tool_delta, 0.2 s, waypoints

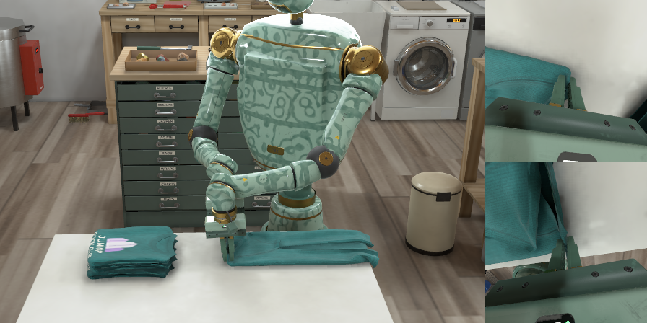R -40 1000 1844, 7 100 0, -100 7 -3, 6. L -35 1000 1709, 7 100 0, -100 7 -3, 7. Base. Camera 1803, 0 38 92, 100 -1 0

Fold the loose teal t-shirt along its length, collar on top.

R500513499498499500501 L501512499498500500501 B500500500
